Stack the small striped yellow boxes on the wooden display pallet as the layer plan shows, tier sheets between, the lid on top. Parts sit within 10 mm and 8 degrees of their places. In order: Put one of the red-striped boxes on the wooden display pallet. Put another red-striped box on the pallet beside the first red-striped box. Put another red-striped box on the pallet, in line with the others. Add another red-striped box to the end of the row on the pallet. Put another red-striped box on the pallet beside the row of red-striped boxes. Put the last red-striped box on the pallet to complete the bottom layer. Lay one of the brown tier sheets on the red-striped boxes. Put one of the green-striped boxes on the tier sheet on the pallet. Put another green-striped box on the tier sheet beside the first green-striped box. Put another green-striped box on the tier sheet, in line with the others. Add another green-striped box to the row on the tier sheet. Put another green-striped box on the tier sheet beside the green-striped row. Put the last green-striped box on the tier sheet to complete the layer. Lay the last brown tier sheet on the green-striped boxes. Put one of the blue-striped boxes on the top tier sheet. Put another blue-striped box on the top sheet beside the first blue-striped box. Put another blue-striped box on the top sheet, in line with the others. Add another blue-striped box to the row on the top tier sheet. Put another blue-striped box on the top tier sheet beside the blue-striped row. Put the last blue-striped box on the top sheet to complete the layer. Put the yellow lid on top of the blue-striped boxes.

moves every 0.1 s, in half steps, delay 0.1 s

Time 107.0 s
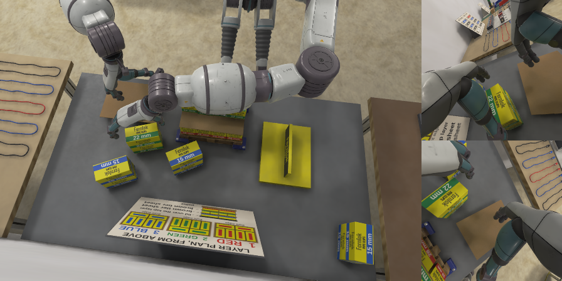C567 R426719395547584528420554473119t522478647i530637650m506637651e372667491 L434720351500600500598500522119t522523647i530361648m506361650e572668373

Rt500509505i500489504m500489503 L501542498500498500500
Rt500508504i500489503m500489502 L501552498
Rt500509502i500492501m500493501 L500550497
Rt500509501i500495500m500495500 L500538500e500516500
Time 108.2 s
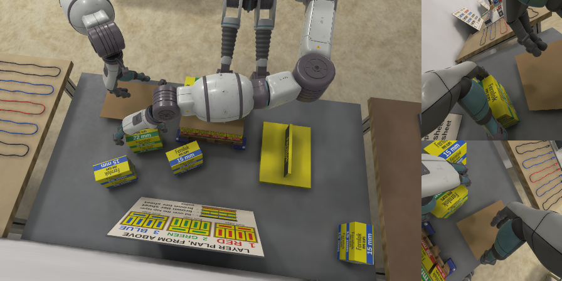C567 R426719395547584528420554473091t522503655i530613655m506616655e372667491 L434733350500600500597500523119t522522647i530362649m506362650e572675373

R458516506499514492500t500506499i500493500m500491500 L500506500t500490505i500510505m500510504
R438522510501520490500t500509500i500490500m500489500 L499506502t500489504i500502501m500511502
R415532515499528486500t500510500i500490500m500489500 L500508500t500498500m500511500
R399540515498532485500t500510500i500489500m500489500 Lm500511499
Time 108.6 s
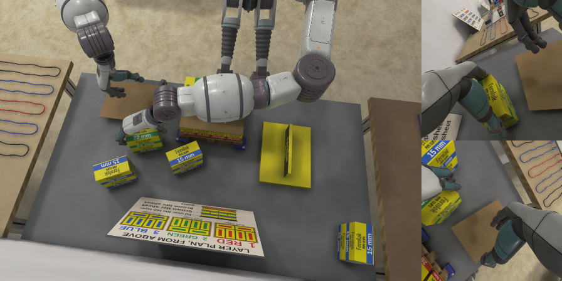C567 R417722396555580523421559482076t522508654i530605655m506605655e371670501 L434733350499600500597501523119t521520650i530363650m506375655e572675373

R389546517497534482500t500509500i500490500m500490500 Lt500484505i500514505m500501500
R392548517495534482500t500509500i500489500m500490500e508524563 Lt500471508i500518506m500502501
R400554516495532485500t500509500i500489500m500490500e508526555 Lt501459508i500523506m500505501
R413562514495530488500t500510500i500494500m500494500 Lt501460508
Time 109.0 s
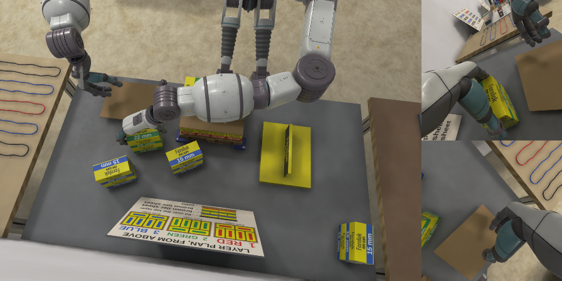C567 R396731399569572506427569499050t522520654i530591655m506591655e373675513 L434733350499600500597501523119t521520649i530367652m506377655e572675373

R431564512495524490500t500502499m500499499 Lm500508501
R450558509495516493500t500508498i500492498m500495499 L498506499i499523506m500509501
R469542505497510497500t500501500i500498500m500498500 L503496500500502500500
R483528501498506499500t500503500 L510480501
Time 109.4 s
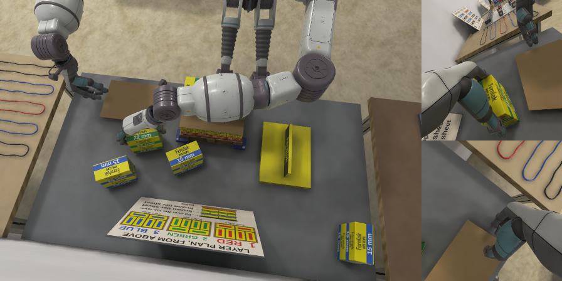C567 R384742401574568494433574507038t522527653i530584654m506587654e373676518 L434733351500600500597500523119t521516651i531367652m506376655e572675373

Rt500503500i500499500m500499500 L523454504500506500500
R499502502t501512498i500493498m500496499 L539430507500508500500
Rt499501500i500502500m500501500 L556418512500512500500e553460491
R502500501 L572418512500514500500e569460491
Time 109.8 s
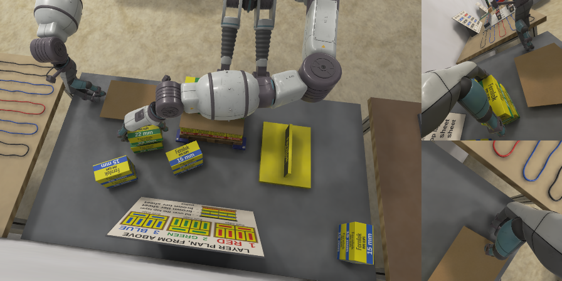C567 R381746401574567492434574508025t522536652i530579653m506583654e374676518 L440724351500600499598500519119t521515651i530366652m506376655e580670371

Rt499495501i500505501m500502501 L583422514501518498500e578466494
L590430515501520498500e583476496
L595442517501520498500e586486499
L596460518501520498500e587496502
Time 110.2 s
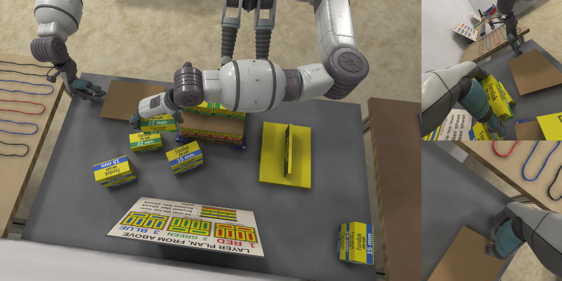C567 R381746401574567492434574508033t521531653i530585655m506585655e374676518 L457708355499600498600501506119t521515651i531366652m506376655e597664370

L595486517503520497500e580512503
L587508516503518497500t503466506m500510500e573520505
L572528512503514497500e566528507
L556534509501512498500e550528507
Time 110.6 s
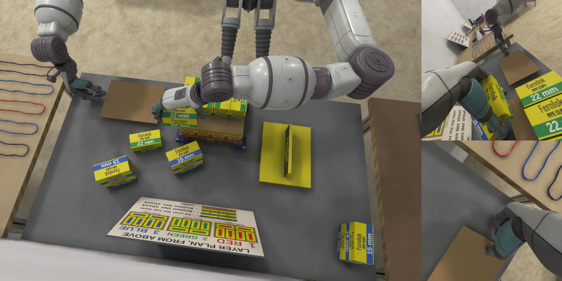C567 R381746401574567492433574508034t521531653i530585655m506585655e374676518 L474706358500600499600500494119t521515651i530366652m506376655e610666371

L539532507501508498500e533524505
L522522506501506498500e523516504
L509510502e504504501
hold
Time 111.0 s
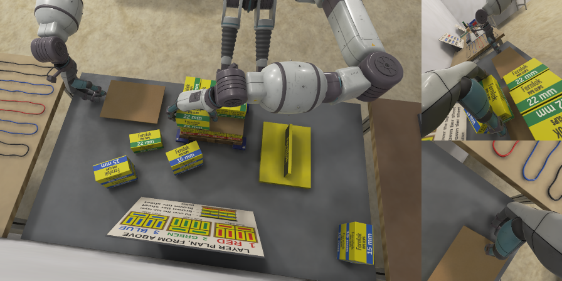C567 R381746401574567492433574508034t521531653i530585655m506585655e374676518 L483712359500600499599500488119t522515651i530366652m506377655e618671372

Lt500466506
hold
hold
L502504501502500501500
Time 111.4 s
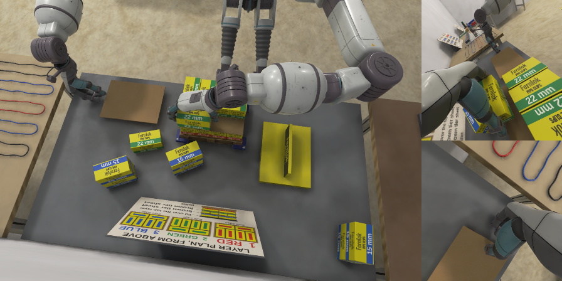C567 R381746401574567492433574508034t521531653i530585655m506585655e374676518 L483712359500600499599500487119t522515651i530366652m506376655e618671372

L502510504
L502520510500498503500
L502526515500498503500
L504530520
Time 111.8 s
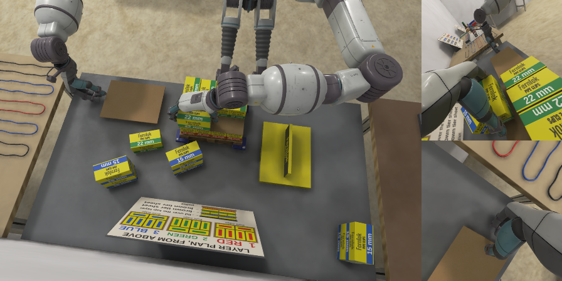C567 R381746401574567492433574508034t521531653i530585655m506585655e374676518 L483716361499600500599501488119t521515651i530366652m506376655e620674372

L503526518
L501520511
L500512506
hold
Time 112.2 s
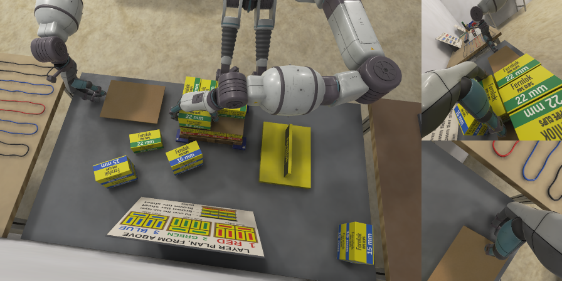C567 R381746401574567492433574508034t521531653i530585655m506585655e374676518 L483721364499600500599501488119t521515651i530366652m506376655e621677373

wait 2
L500502500t500484504i499511504m500505501
Lt499500500i500501500m500501500
L500502500t500500499i500501500m500499500
Lt500498500i500501500
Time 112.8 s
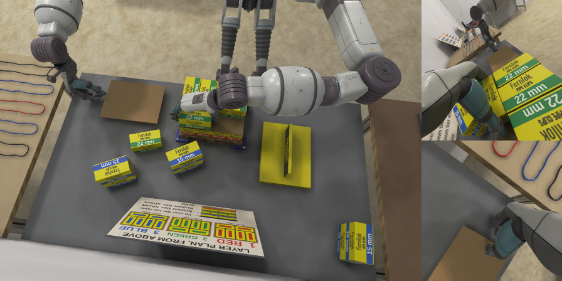C567 R381746401574567492433574508034t521531653i530585655m506585655e374676518 L483721364499600500599501488119t521519650i530364651m506376655e621677373

Lt501496501i500496498m500498500
Lt500499500i500493497m500498500
Lt500503498i500491496m500494500
L500498500t499507495i500492494m500488495
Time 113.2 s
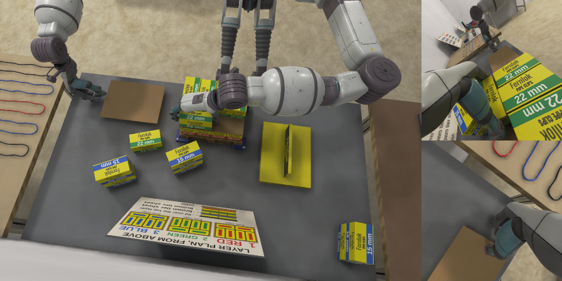C567 R381746401574567492433574508034t521531653i530585655m506585655e374676518 L484721364498600500599501488119t522519649i531362650m506374655e621677373

L500484500t500506496i500495496m500488494e498484499
L498466499t500502499i499502500e498476499
L494440500t501498501i499504501e494466498
L487426499500498500500t500498501i500504502e487460497
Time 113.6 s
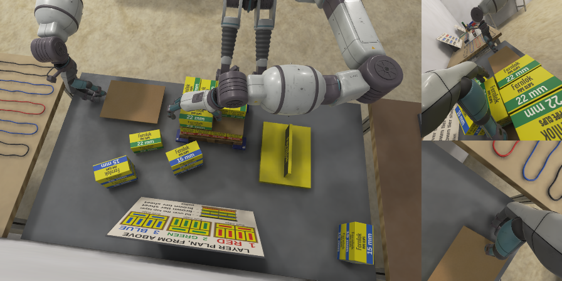C567 R381746401574567492433574508034t521531653i530585655m506585655e374676518 L483718363499600500599501488119t521525645i530357646m506362650e621674373

L471426493500494500500e468454494
L452442487500492500500e451462492
L426464481500488500500e429468490
L409482476500484500500e412472492
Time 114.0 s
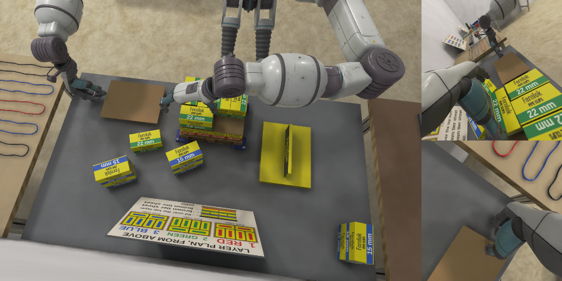C567 R382746401574567492433574508034t521531653i530585655m506585655e374676518 L478704362498600500600502492119t521523646i530361648m506361649e615666371

L395496474500480500500e403476495
L391506473498478499500e395482498
L395518474498480499500e400490502
L405534475497482500500e408502505
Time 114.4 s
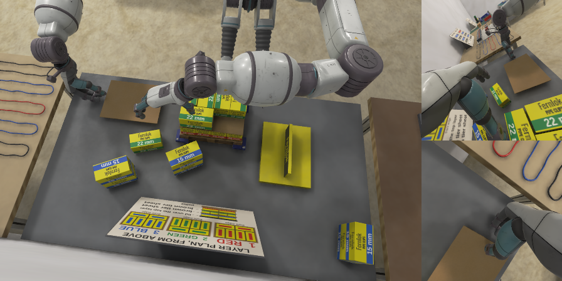C567 R381746401574567492433574508034t521531653i530585655m506585655e374676518 L455702356500600501600500507119t521523646i530361648m506361649e590661371

L421556478499486502500e428518506
L438576483497488503500e442532505
L454592486497490503500e459542504
L465598491499492502500e472548505
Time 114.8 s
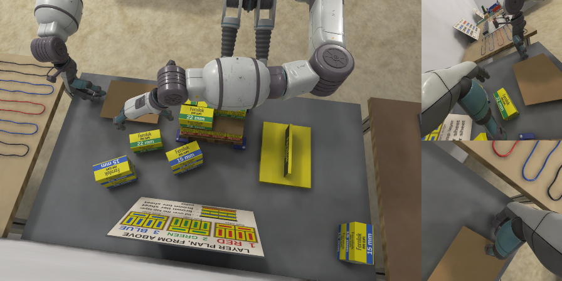C567 R381746401574567492433574508034t521531653i530585655m506585655e374676518 L440714352500600501599500516119t521523646i530361648m506361649e576666372

L476594494e478548504
L483576495497496500500
L489552498
L493534499
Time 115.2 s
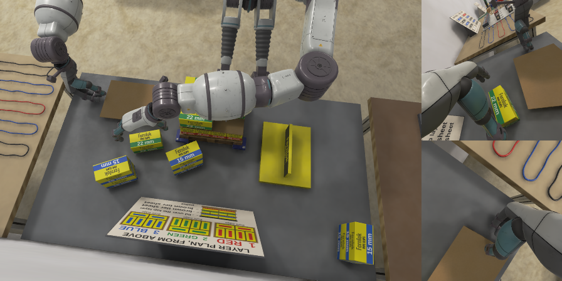C567 R381746401574567492433574508034t521531653i530585655m506585655e374676518 L435731351501600500598499520119t521523646i530361648m506361649e572674373

hold
hold
L500500500
hold
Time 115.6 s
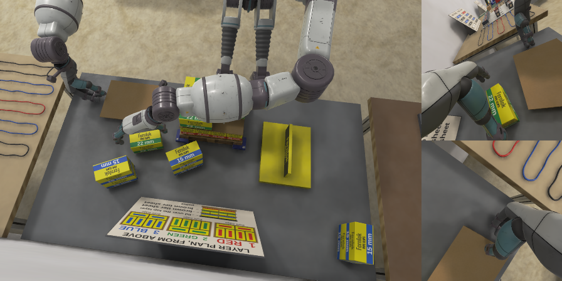C567 R381746401574567492433574508034t521531653i530585655m506585655e374676518 L434734351500600500598500520119t521523646i530361648m506361649e572675373

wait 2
L501506498
L501516498
L500530500502500501500
L500542500
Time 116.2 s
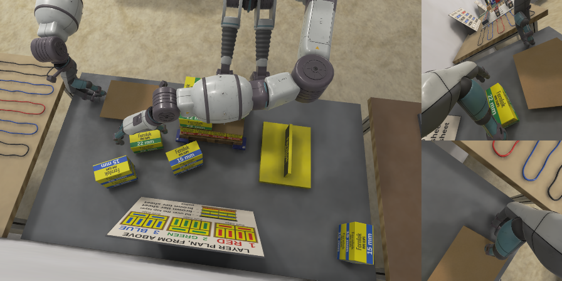C567 R381746401574567492433574508034t521531653i530585655m506585655e374676518 L434736351500600500598500520119t521523646i530361648m506361649e572677373

L500552500e499524502
L501552498
L500540500
L500524500
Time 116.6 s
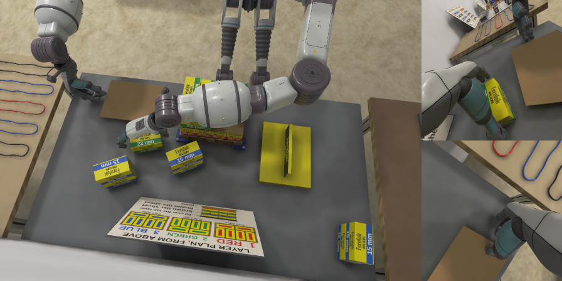C567 R381746401574567492433574508034t521531653i530585655m506585655e374676518 L434747351500600500598500520119t521523646i530361648m506361649e571683374

L500510500
hold
hold
L500504500i500503501m500501501
L500506500t500496502i500507503m500505503
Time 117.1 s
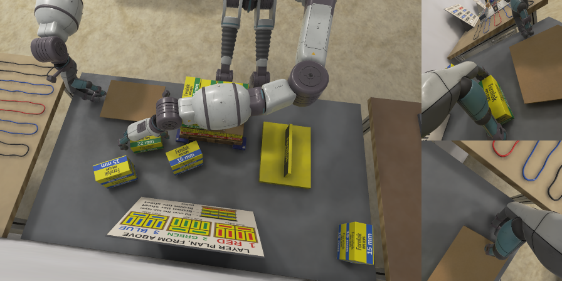C567 R381746401574567492433574508034t521531653i530585655m506585655e374676518 L434749351500600500598500520119t521523646i530361648m506361649e571684374

L500506500t500493505i500509505m500508505
L500506500t500490506i500510505m500510504
Lt500489504i500499499m500510502
Lt501498500m500511501
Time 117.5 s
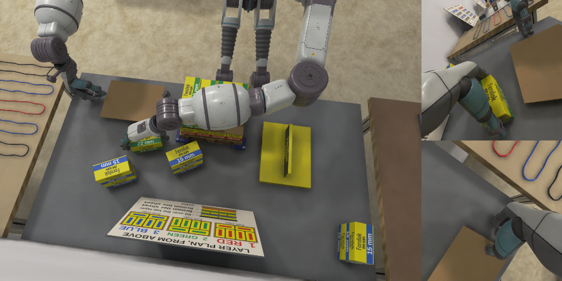C567 R381746401574567492433574508034t521531653i530585655m506585655e374676518 L434749351499600500598501520119t521521649i530365652m506369654e571684374

Lm500511500
Lt500493502i499505502m500501500
Lt500479506i499512505m500503501
Lt500467506i499519505m500507501
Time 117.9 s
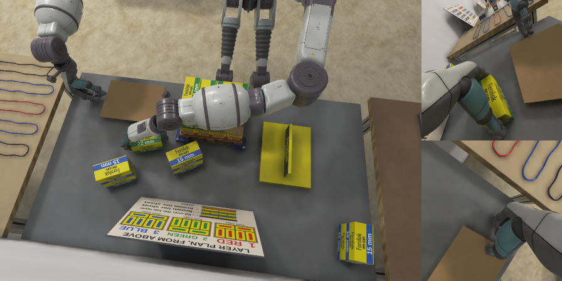C567 R381746401574567492433574508034t521531653i530585655m506585655e374676518 L434750351500600500598500520119t521517650i530368652m506376654e571684374

Lt500466506i500520505m500510501
L500502500i500521505m500511501
L500492500
L503476500
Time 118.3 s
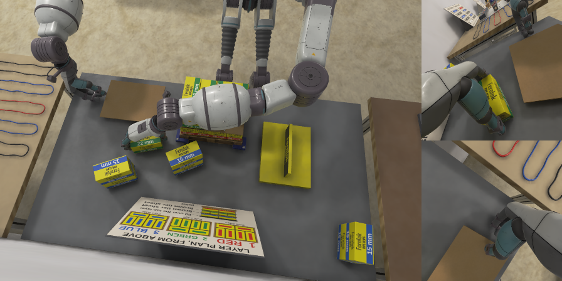C567 R381746401574567492433574508034t521531653i530585655m506585655e374676518 L434750351499600500598501520119t521513652i530369652m506375655e572684374

L507446501e510466495
L513420501e512452492
L520400502500502500500e521444492
L524398503e525446493
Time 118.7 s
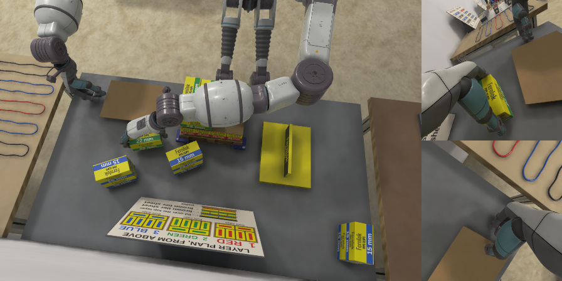C567 R381746401574567492433574508034t521531653i530585655m506585655e374676518 L436738351499600500598501520119t521513652i530369652m506375655e575676372

L528392501501504498500e527444494
L531392501e525444496
L534394501500504500500e530446497
L538396502500504500500e534452498
